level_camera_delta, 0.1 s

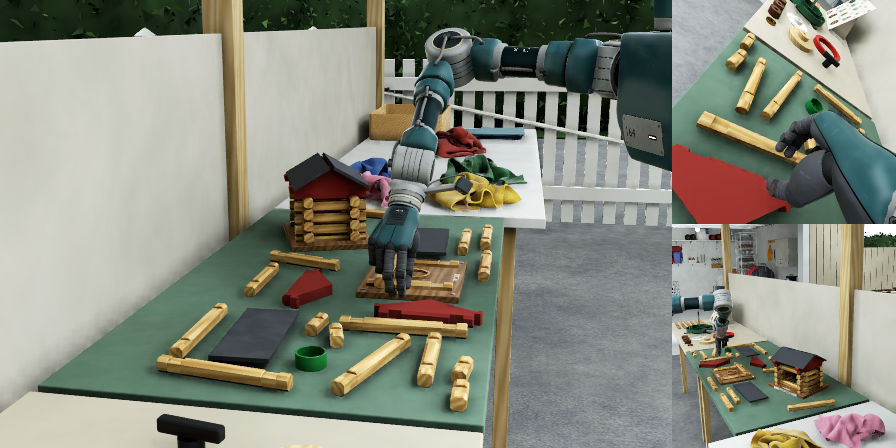R 113 452 1426, 1 100 -1, -39 0 -92, 33, tips 15 23 125, 23 71 125, 6 71 126, -10 40 66, -21 39 60. Base. Camera 524, 0 23 97, 100 1 0

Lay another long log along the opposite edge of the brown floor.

R500507457499481501499t500500500i500500500m500500500r500500500l500500500 B500500500
